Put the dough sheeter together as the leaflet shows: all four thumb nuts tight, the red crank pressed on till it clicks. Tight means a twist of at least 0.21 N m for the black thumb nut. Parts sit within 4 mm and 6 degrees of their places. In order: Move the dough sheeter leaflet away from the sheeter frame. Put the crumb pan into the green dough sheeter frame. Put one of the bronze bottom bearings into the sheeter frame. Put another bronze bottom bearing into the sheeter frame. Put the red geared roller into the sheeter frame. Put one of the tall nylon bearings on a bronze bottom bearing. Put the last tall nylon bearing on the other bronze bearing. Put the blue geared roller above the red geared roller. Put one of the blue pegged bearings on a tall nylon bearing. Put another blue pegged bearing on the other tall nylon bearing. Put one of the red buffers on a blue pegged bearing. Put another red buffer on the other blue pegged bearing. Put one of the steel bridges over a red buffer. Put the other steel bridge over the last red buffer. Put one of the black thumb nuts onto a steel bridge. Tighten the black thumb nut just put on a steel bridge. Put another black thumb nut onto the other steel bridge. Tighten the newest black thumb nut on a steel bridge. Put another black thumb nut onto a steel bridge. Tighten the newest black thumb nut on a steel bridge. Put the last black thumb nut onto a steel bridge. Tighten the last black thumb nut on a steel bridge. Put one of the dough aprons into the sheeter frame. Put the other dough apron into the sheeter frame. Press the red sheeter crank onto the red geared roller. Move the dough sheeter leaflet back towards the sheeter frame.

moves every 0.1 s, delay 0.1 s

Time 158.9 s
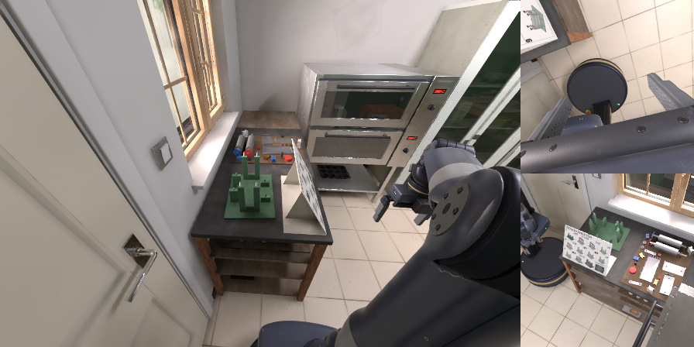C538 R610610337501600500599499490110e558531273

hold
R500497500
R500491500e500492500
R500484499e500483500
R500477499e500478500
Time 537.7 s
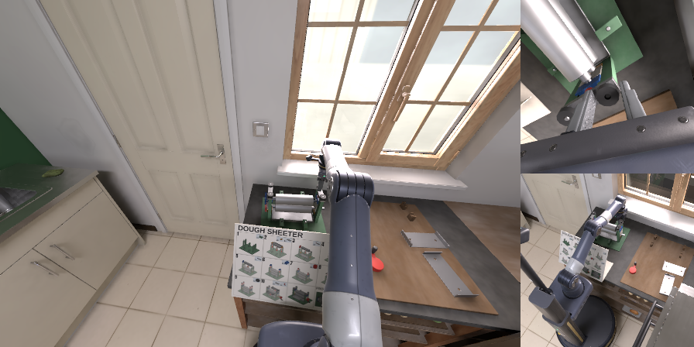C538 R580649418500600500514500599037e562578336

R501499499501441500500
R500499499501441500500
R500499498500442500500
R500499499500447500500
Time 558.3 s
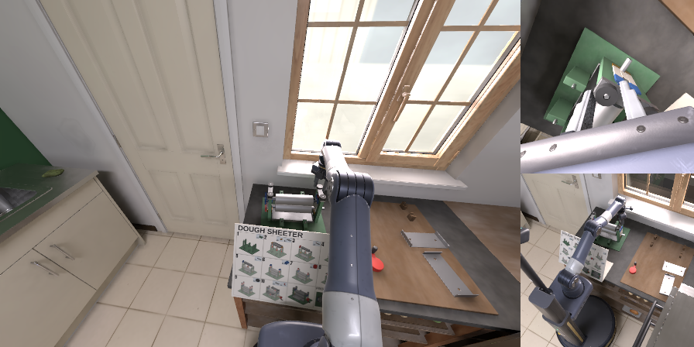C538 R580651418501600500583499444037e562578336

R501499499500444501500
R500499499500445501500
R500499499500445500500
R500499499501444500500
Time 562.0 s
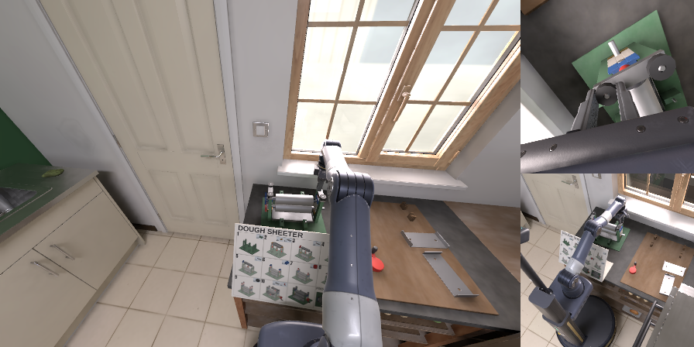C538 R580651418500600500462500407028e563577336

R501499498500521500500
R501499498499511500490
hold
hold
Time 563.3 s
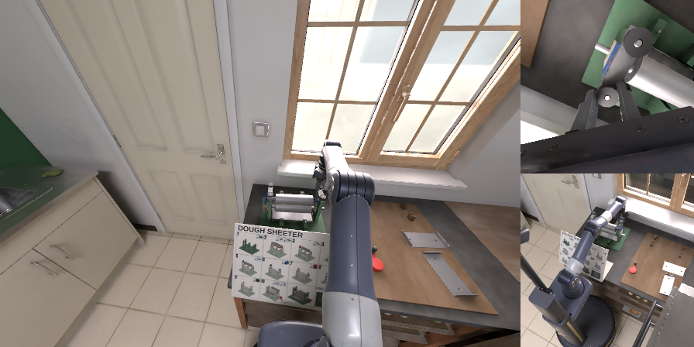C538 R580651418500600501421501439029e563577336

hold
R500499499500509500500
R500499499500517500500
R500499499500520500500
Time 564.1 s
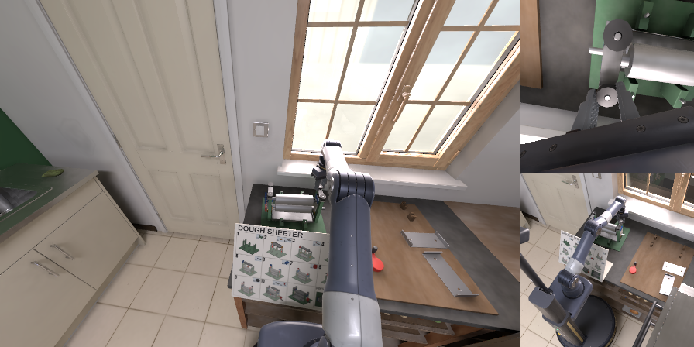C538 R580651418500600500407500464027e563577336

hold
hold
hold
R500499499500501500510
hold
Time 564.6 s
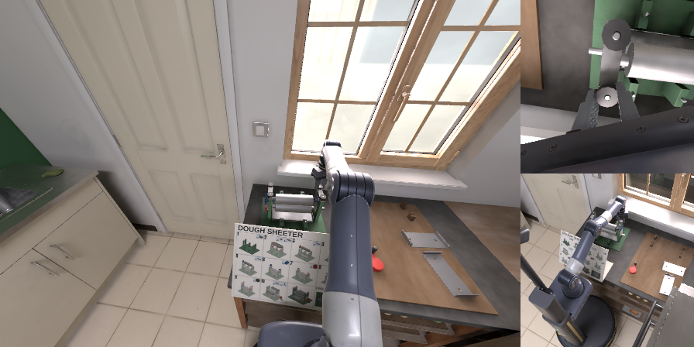C538 R580651418500600500406500465032e563577336

hold
hold
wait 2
R500497499
R500493499
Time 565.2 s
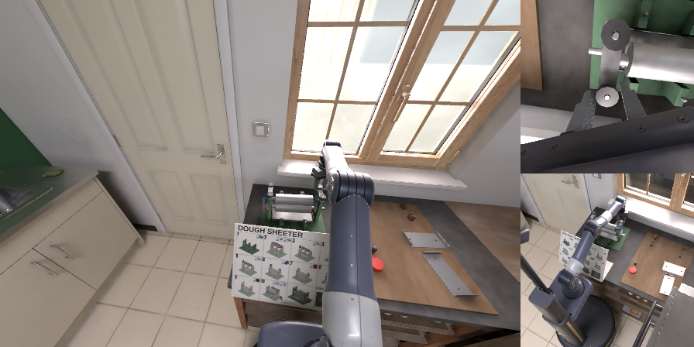C538 R580650418500600500406500466037e563577336

R503487498
R507481497500499500500
R518481495500496500500
R531487493501493499500
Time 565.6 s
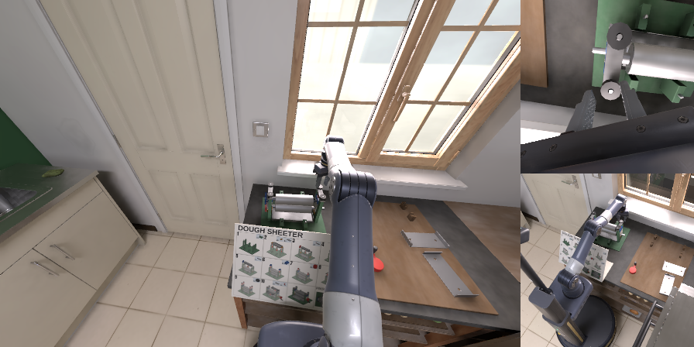C538 R584644417500600500407501463037e564576335

R544497489501491499500
R554506486501489499500
R560512482501488498500
R559514479501487498500
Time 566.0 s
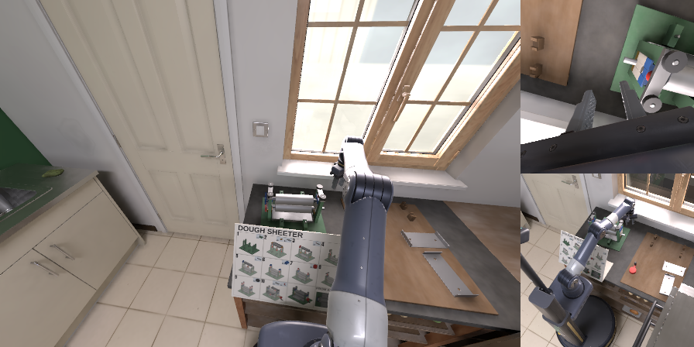C538 R606646411502600502414503449037e574576332

R558513477501487498500
R557513475501488498500
R557513471501488498500
R555513469500487497500
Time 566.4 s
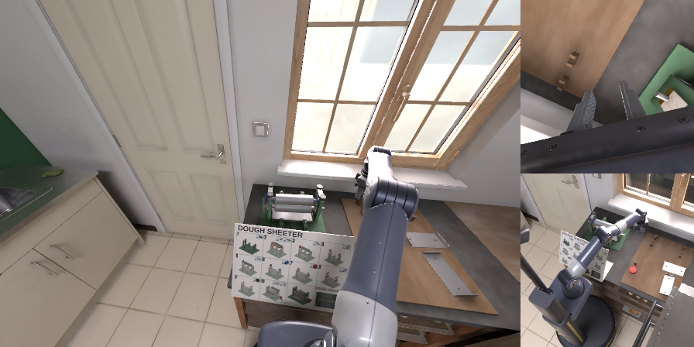C538 R631652401504600504426506433037e586578327

R554513467500487497500
R552513465500487497500
R550513462500488497500
R549513460499488497500
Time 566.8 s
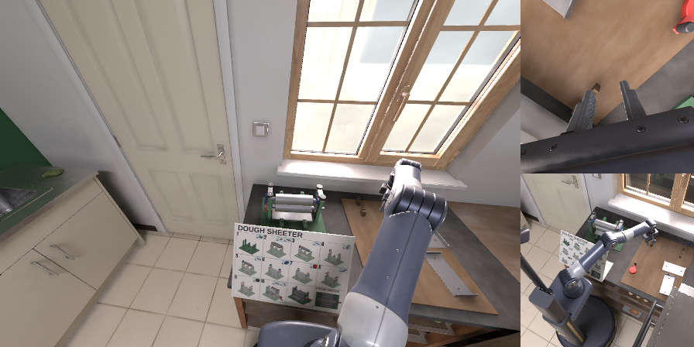C538 R654658386508600505440508420037e597579320

R548513458499488497500
R546513456499487497500
R543512454498487497500
R541512452498488497500
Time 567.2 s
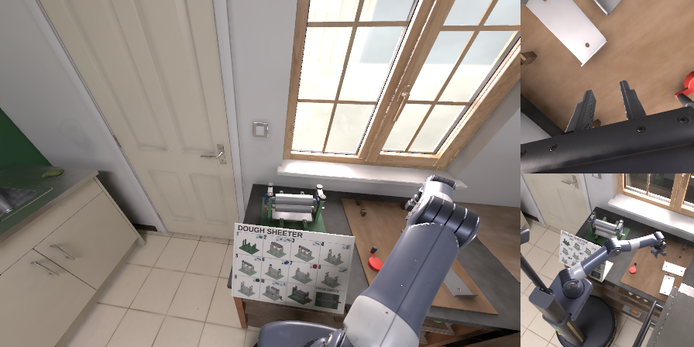C538 R675664367511599504457508410037e607581312

R539513451498488497500
R537513448498487497500
R535512448498487497500
R533512446497488497500
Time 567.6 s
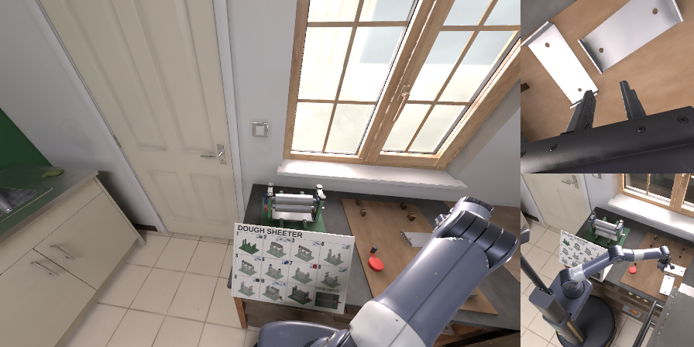C538 R692670345514599504475507403037e616583301

R529513445497488497500
R527514444497488498500
R523515449497489498500
R518517458497491498500
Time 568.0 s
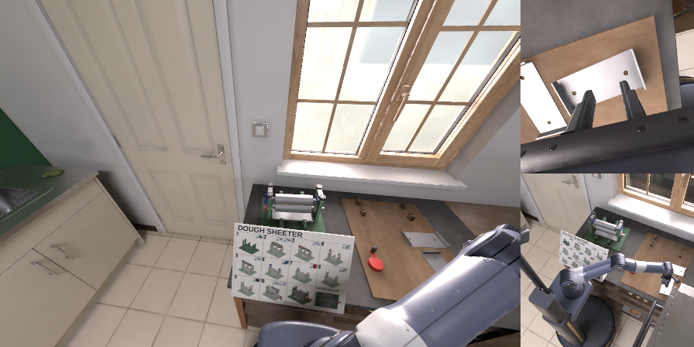C538 R704677322517599502493503400037e623585291

R512516470498493498500
R506514483498496499500
R501508493
R500502498
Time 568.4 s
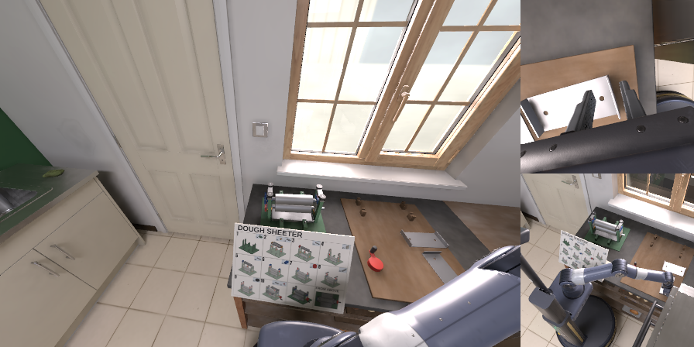C538 R708683313518598500500500400037e625588287

hold
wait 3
R498499500
hold
hold
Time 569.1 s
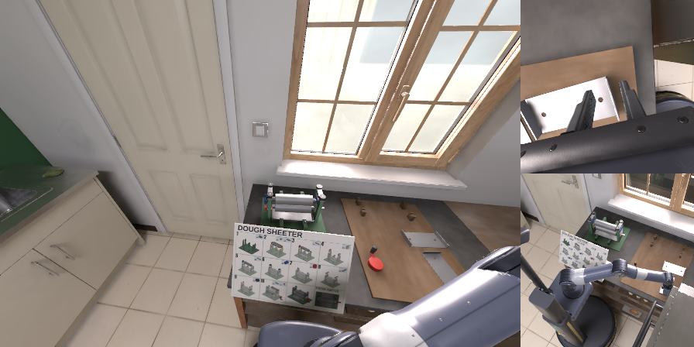C538 R707683313518598500500500400037e625588287

R499499500
hold
R499499500500500500482
hold
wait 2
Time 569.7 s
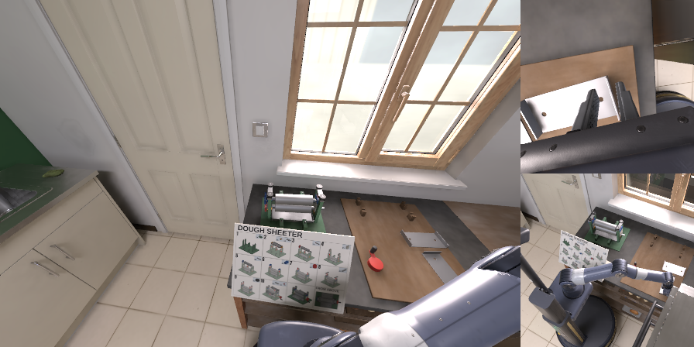C538 R707683313518598500500500400019e625588287

hold
R499502500
R499507499
R500512499
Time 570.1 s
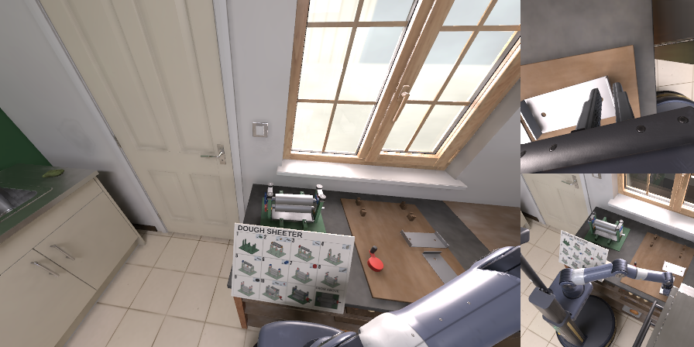C538 R707684313518598500500500400019e626589287

R500516499
R499517499
R499515499
R500510499
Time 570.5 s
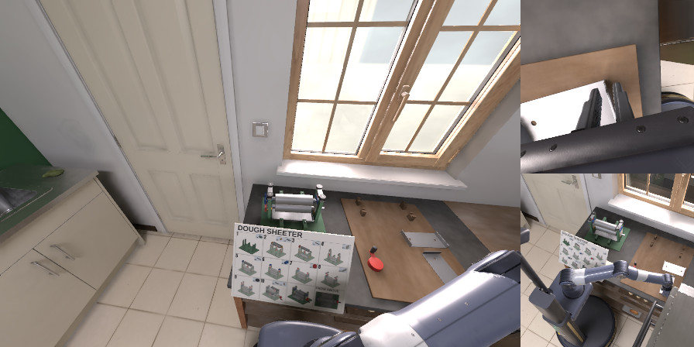C538 R708692313518598500500500400019e627594287

R499506500
R499503500
hold
hold
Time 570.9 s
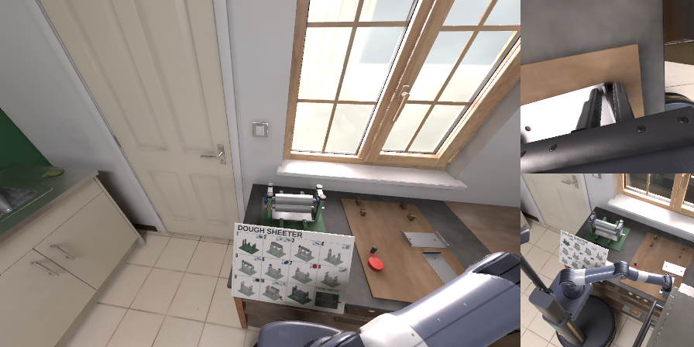C538 R708694313518598500500500400019e628595288

hold
R499499500500500499481
hold
hold
hold
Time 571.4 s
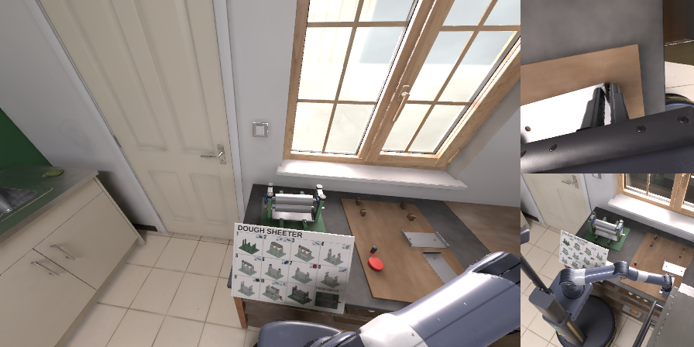C538 R708694313518598500500500400003e627595288

hold
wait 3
R499496499
R499492499
R499483502500499500500
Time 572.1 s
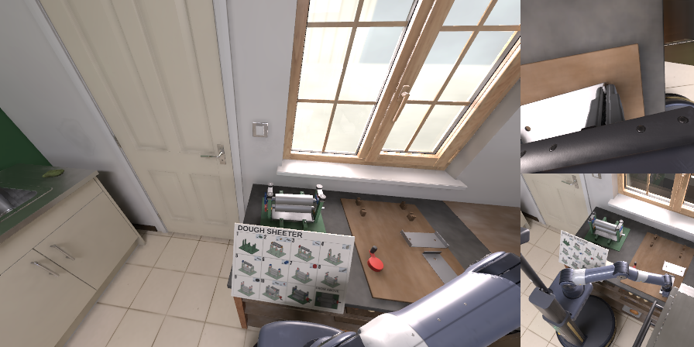C538 R708693313519598500500500400002e627594287

R498472505
R495464513501497500500
R490462525501494501500
R486466539500491501500
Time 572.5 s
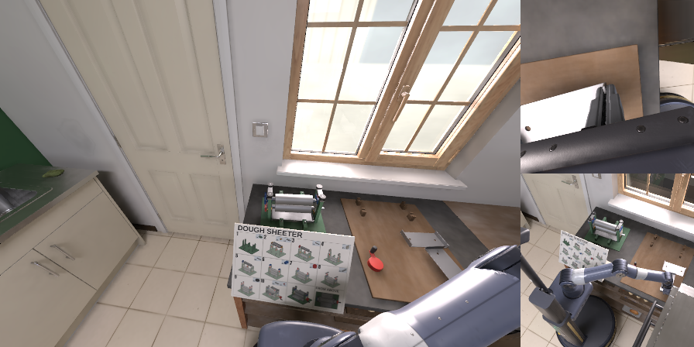C538 R706681317518598501504500400002e623586289

R482472550500489500500
R477477556500487500500
R475478557500486500500
R472479556501486500500
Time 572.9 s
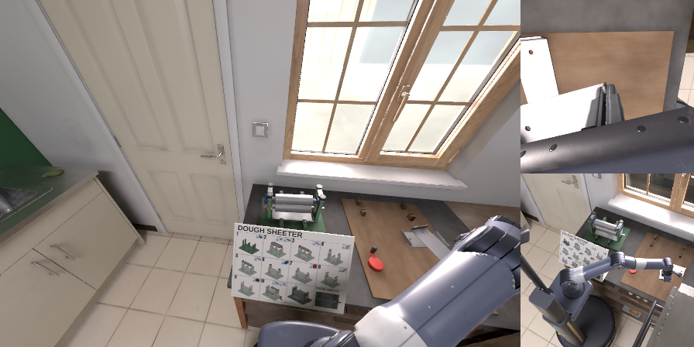C538 R698669339518598503521499402002e617583300

R470479555501486500500
R467479554501486500500
R465481552500486501500
R463481550500486501500
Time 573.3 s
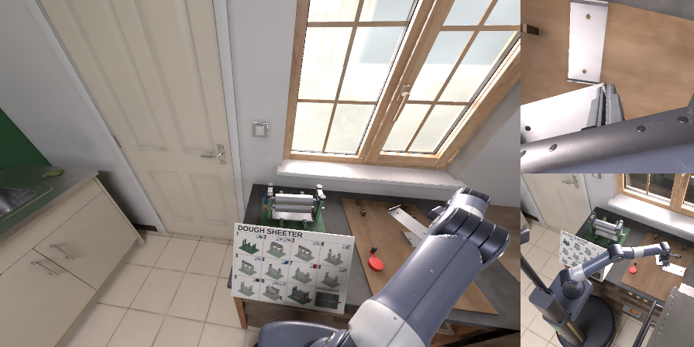C538 R685661363517598507542499409002e609582310

R461481549501486500500
R459481547501486500500
R457482546500486501500
R454484545500486501500
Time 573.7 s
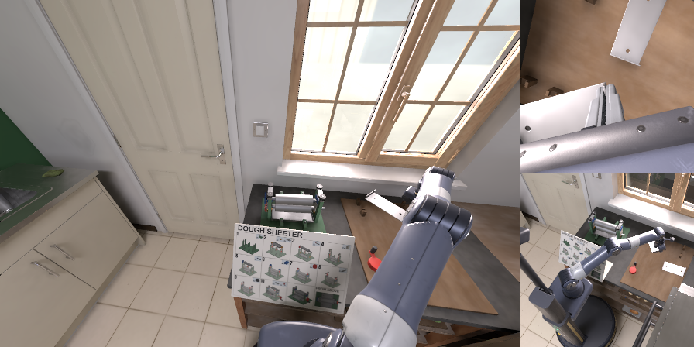C538 R668653385515598510560499420002e601583319

R453485542501486500500
R450485540501486500500
R448485539501486501500
R446487537500486501500
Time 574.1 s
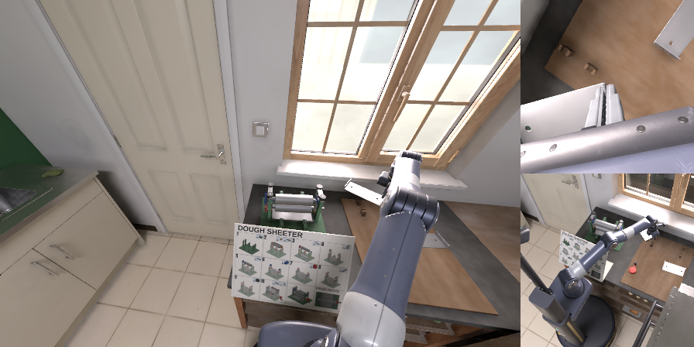C538 R647647404512598513576499435002e591583327

R446488534500486500500
R443489532500485500500
R442490529501485501500
R442491526501486501500
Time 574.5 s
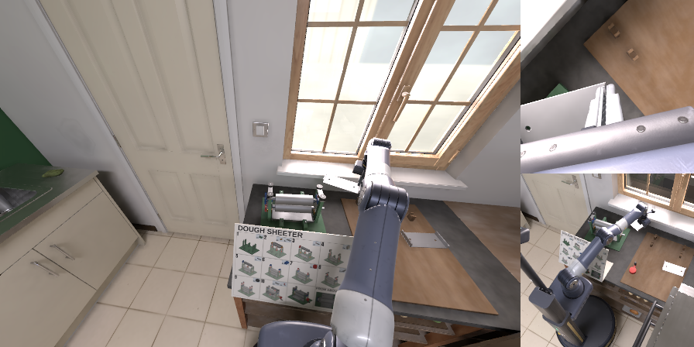C538 R622642419509598515588499453002e580584334

R440491523500486500500
R438493520500486500500
R437494518501485501500
R439498515501486501500
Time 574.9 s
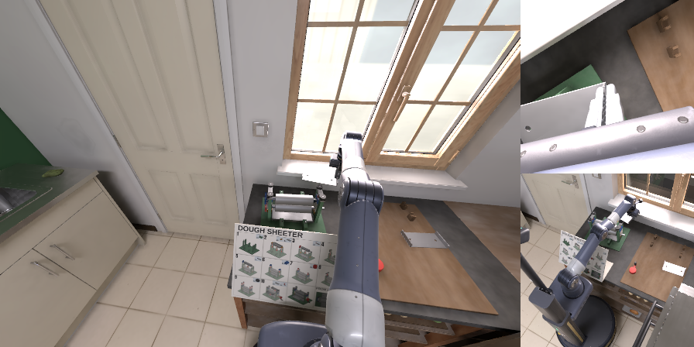C538 R596639429506598517596499473002e567584338

R444504513500487501500
R455515510500490501500
R469529507500493501500
R482538504500496501500
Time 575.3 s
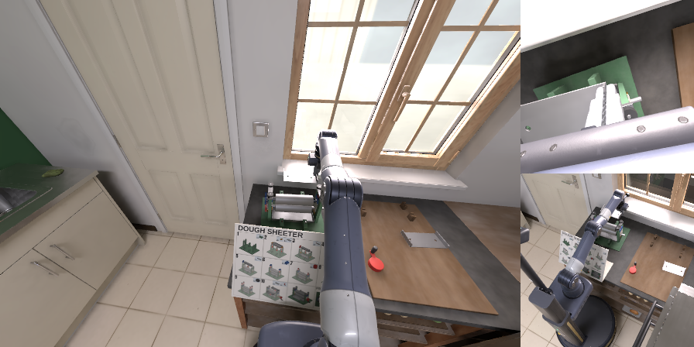C538 R574644435503598518600499491002e559586341

R493543503
R500538501
R501531499
R500520499
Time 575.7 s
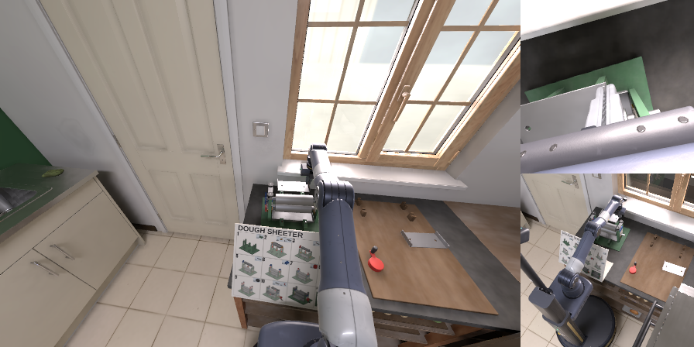C538 R571662436502598517600500493002e558592343

R500513499
R500506499
hold
hold
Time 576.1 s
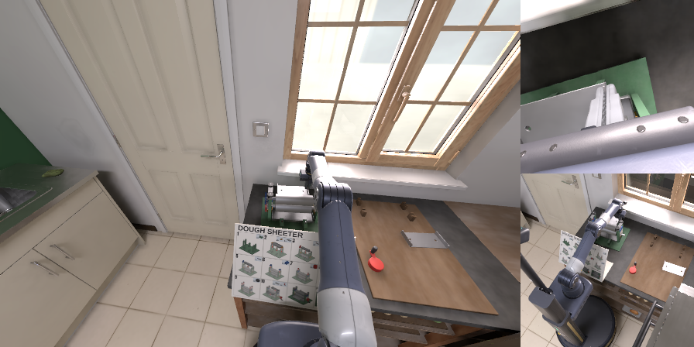C538 R571667436502598518600500493002e558593343

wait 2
R501499498
hold
R501499498
R501498498
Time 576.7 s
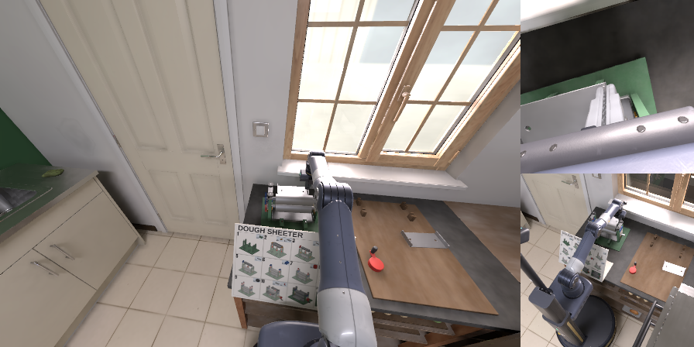C538 R571667436502598518600500493002e558593343

hold
hold
R500499499
R500500499
R501502499500499501500
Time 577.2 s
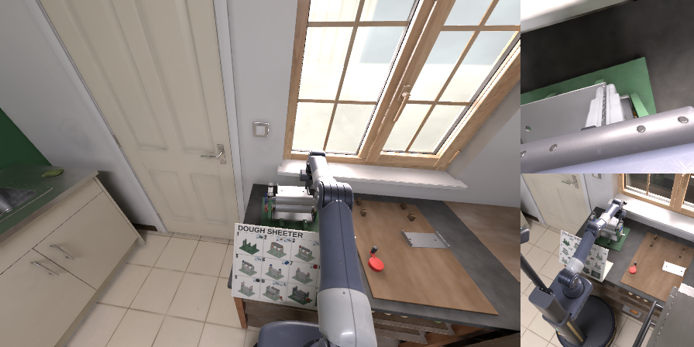C538 R571667436502598518600500493002e558593343

R501503499
R501504499
R500504499
R500504499
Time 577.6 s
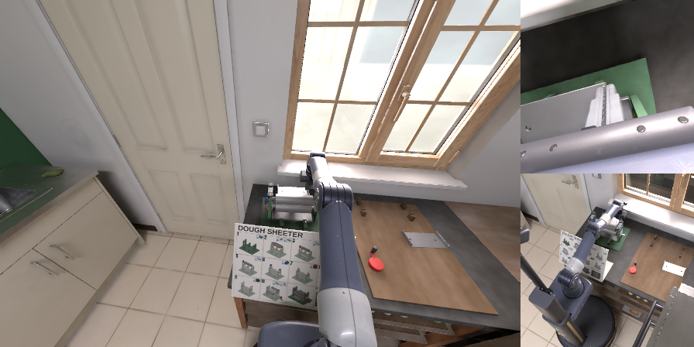C538 R571669436501598518600500494002e558594344

R500504498
R500503498
R500503499
R500504499
